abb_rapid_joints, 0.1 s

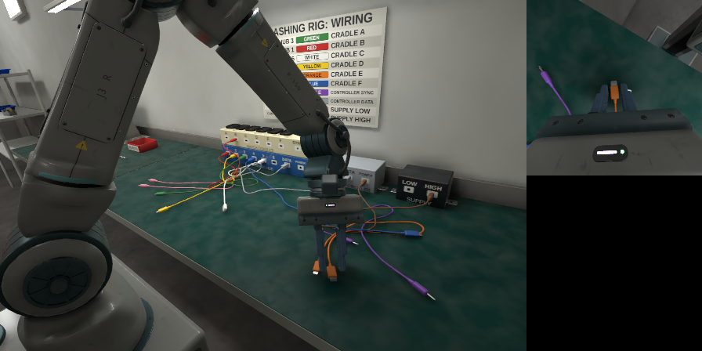R joints 16 26 -10 118 -23 52 135, 381 -234 28, -34 -25 -91, -59 81 0, 23. Torso joints 460. Base. Camera 22 -413 382, 68 61 -40, 64 -77 -9
MoveAbsJ [15.7,25.5,-10.2,118.0,-22.6,51.6,134.9], vmax, fine, tool0;
g_MoveTo 22.6;
Set_torso [460.4];
Set_base [0.0,0.0,0.0];

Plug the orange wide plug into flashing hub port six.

MoveAbsJ [16.0,25.9,-10.5,118.2,-22.6,50.9,134.9], vmax, fine, tool0;
Set_base [0.1,0.0,0.0];
